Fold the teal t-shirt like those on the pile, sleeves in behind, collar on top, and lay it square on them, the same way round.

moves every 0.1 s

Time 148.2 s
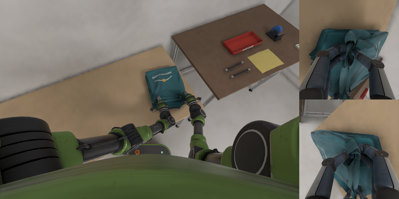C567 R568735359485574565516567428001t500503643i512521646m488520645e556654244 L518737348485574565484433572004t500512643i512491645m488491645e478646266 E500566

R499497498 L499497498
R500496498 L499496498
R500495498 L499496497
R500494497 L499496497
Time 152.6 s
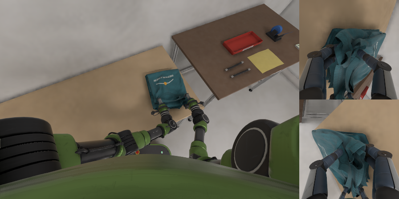C567 R570733350485574565516567428039t500473645i512529646m488529646e552654236 L520734341485574565484433572039t500531645i512474645m488475646e473649260 E500566

L499501499i500489501m500487501
Lt500499500i500490501m500488501
L499501498i500491501
hold
L498500498i500492502m500490502
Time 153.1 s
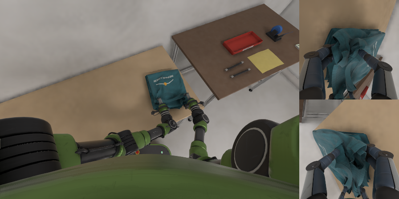C567 R570733350485574565516567428045t500468645i512531646m488531646e552654236 L520734341485574565484433572046t500532645i512469646m488469645e473649260 E500566

R499498499499500500500 L498500498499500500500t500498500i500498501m500497501
L498500497t500494499i500503500m500503500
L499500497t500493499i500505500m500505500
R499499499499500499500 L499499497499500499500
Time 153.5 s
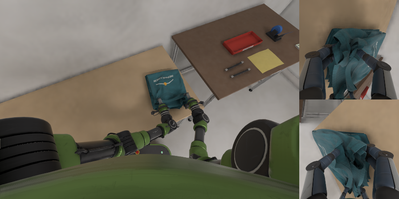C567 R570733350485575565516566427045t500468645i512531646m488531646e552654236 L520734341485575565484434573038t500527645i512472646m488472646e472649259 E500566

L499498498i500503500m500503500
R500498499 L499497498
R500498498499500500500 L499497498499500500500
R500498498 L500497498
